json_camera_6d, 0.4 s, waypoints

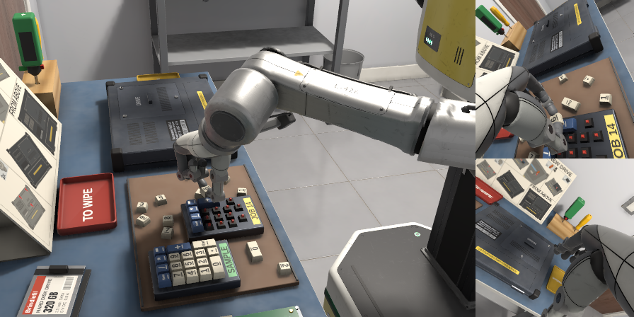R -11 -362 1150, -2 84 54, -97 11 -20, 104, tips 9 -10 133, 25 112 135, 7 113 135, -11 113 131. L -52 56 872, -3 85 53, 59 44 -68, 3, tips 17 -37 122, 19 -65 123, 7 -48 68, -11 -47 60. Camera 569, 2 -84 -54
{"right": {"position": [-0.011, -0.362, 1.150], "rotation": [0.231, 0.527, -0.818, -0.973, 0.110, -0.205], "gripper": 0.104, "thumb": [0.009, -0.010, 0.133], "index": [0.025, 0.112, 0.135], "middle": [0.007, 0.113, 0.135], "ring": [-0.011, 0.113, 0.131]}, "left": {"position": [-0.052, 0.056, 0.872], "rotation": [0.809, -0.293, 0.509, 0.587, 0.442, -0.678], "gripper": 0.003, "thumb": [0.017, -0.037, 0.122], "index": [0.019, -0.065, 0.123], "middle": [0.007, -0.048, 0.068], "ring": [-0.011, -0.047, 0.060]}}

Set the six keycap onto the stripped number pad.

{"right": {"position": [-0.011, -0.362, 1.150], "rotation": [0.232, 0.527, -0.818, -0.973, 0.109, -0.206], "gripper": 0.104, "thumb": [0.009, -0.010, 0.133], "index": [0.025, 0.112, 0.135], "middle": [0.007, 0.113, 0.135], "ring": [-0.011, 0.113, 0.131]}, "left": {"position": [-0.033, 0.071, 0.865], "rotation": [0.963, -0.129, 0.237, 0.269, 0.521, -0.810], "gripper": 0.000, "thumb": [0.016, -0.043, 0.120], "index": [0.020, -0.060, 0.121], "middle": [0.007, -0.048, 0.068], "ring": [-0.011, -0.047, 0.060]}}
